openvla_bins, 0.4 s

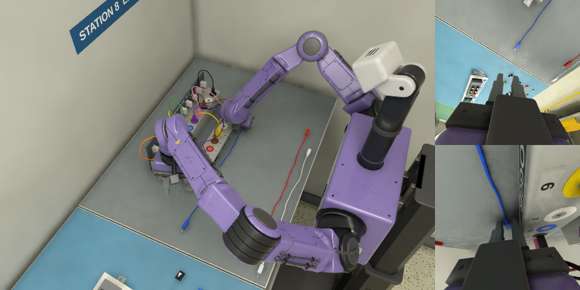R 108 -86 1555, 24 15 96, -91 -32 28, 21. L -125 126 1095, -8 76 65, 100 10 1, 21. Base. Camera 1149, 0 -65 -76

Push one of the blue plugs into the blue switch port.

127 127 127 129 127 130 0 128 128 128 128 128 128 56 128 128 128
